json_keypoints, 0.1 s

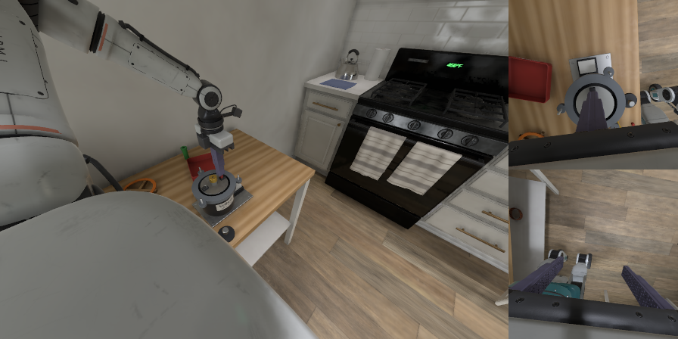R 312 -202 355, 0 0 -100, 0 -100 0, 128. L 356 453 159, 0 1 -100, -1 -100 -1, 0. Base. Head 45 42. Camera 129 59 563, 53 52 -67, 71 -71 0
{"right": {"points": [312.5, -202.5, 475.0, 312.5, -128.5, 355.0, 312.5, -276.5, 354.9]}, "left": {"points": [355.8, 452.1, 279.5, 356.3, 442.8, 159.4, 356.5, 462.8, 159.5]}, "base": [0.0, 0.0, 0.000], "head": [0.783, 0.732]}

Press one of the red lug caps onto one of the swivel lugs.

{"left": {"points": [355.9, 452.1, 275.3, 356.3, 442.8, 155.3, 356.5, 462.8, 155.4]}, "base": [-0.1, 0.0, 0.000]}
